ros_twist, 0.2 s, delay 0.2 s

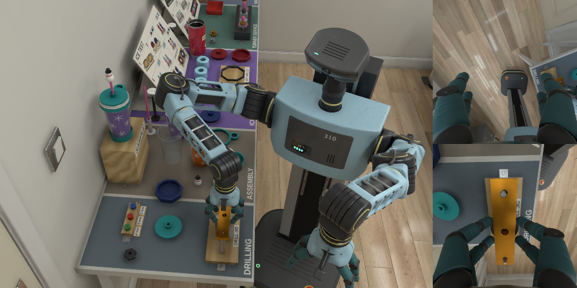R 394 -168 126, 0 0 -100, -40 92 0, 37, tips 19 -27 130, 19 26 131, -19 26 131, -19 -27 131. L 569 154 366, 0 0 -100, 0 -100 0, 112, tips 19 66 131, 19 -66 131, -19 -66 131, -19 66 131. Base. Camera 1066 170 1192, -62 -34 -71, -48 88 0

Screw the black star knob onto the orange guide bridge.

right_twist: {linear: {x: 0.040, y: -0.040, z: 0.108}, angular: {x: 0.01, y: -0.04, z: 0.15}}
right_gripper: {position: 0.042}
right_thumb: {thumb_x: 0.000, thumb_y: -0.004, thumb_z: 0.005}
right_index: {index_x: 0.000, index_y: 0.005, index_z: 0.000}
right_middle: {middle_x: 0.000, middle_y: 0.005, middle_z: 0.000}
right_ring: {ring_x: 0.000, ring_y: -0.006, ring_z: 0.000}
left_twist: {linear: {x: 0.000, y: 0.000, z: 0.000}, angular: {x: 0.00, y: 0.00, z: 0.00}}
left_gripper: {position: 0.112}
left_thumb: {thumb_x: 0.000, thumb_y: 0.000, thumb_z: 0.000}
left_index: {index_x: 0.000, index_y: 0.000, index_z: 0.000}
left_middle: {middle_x: 0.000, middle_y: 0.000, middle_z: 0.000}
left_ring: {ring_x: 0.000, ring_y: 0.000, ring_z: 0.000}
cmd_vel: {linear: {x: 0.000, y: 0.000}, angular: {z: 0.00}}
